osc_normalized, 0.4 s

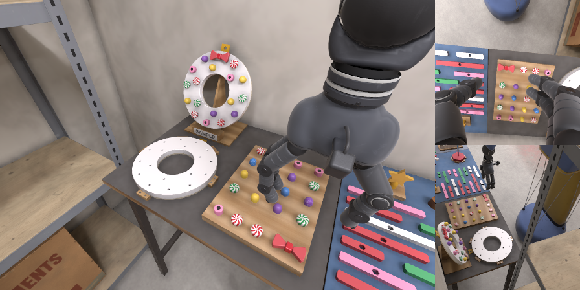R 698 4 992, 1 0 -100, 6 100 0, 91, tips 0 -63 177, 15 51 178, -15 51 178. Base. Camera 455 44 1263, 70 34 -62, 43 -90 -1

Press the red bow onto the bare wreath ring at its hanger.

[0.013, -0.022, -0.319, 0.002, 0.001, -0.037, 0.03, 0.000, 0.049, 0.000, 0.000, -0.023, 0.000, 0.000, -0.023, 0.000, 0.000, 0.000, 0.000]
